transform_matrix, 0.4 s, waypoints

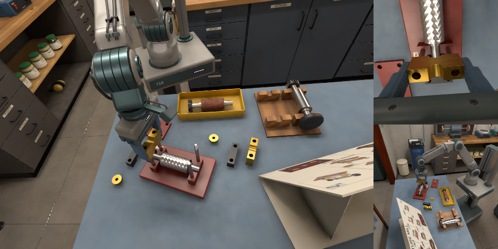R 622 -163 124, 1 -1 -100, 76 -65 1, 72. Camera 947 -120 548, -62 11 -77, 32 94 -12
matrix: 0.651 0.759 0.008 0.622 0.759 -0.651 -0.010 -0.163 -0.002 0.012 -1.000 0.124; gripper: 0.072

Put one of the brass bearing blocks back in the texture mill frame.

matrix: 0.650 0.760 -0.004 0.622 0.760 -0.650 -0.016 -0.163 -0.015 0.007 -1.000 0.080; gripper: 0.062
